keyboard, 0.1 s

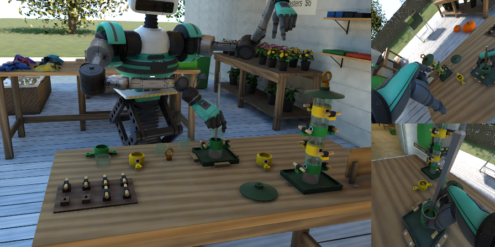R 135 415 1237, 31 90 31, 71 -1 -70, 33, tips 15 14 124, 15 78 126, 6 45 63, -10 43 56, -22 42 51. L 368 66 1342, 0 100 -1, -7 1 100, 72, tips 15 12 123, 15 -106 124, 6 -43 74, -10 -40 66, -21 -39 60. Base. Camera 546, 1 31 95, 100 -3 0

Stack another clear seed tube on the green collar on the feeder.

R> a1 f7 x15 L> x1
